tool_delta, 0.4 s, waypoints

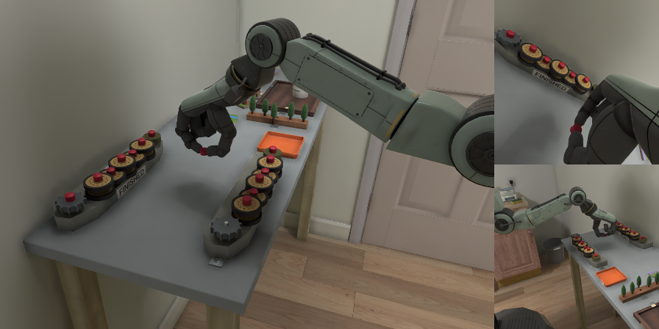R -70 385 693, 0 100 1, -86 -1 51, 3, tips 22 40 128, 24 70 131, 8 54 76, -13 51 68. Base. Camera 1198, 2 51 86, 100 -3 0

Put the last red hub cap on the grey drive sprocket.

R601395499501500500497t500504498i501497498m500500500r500500501
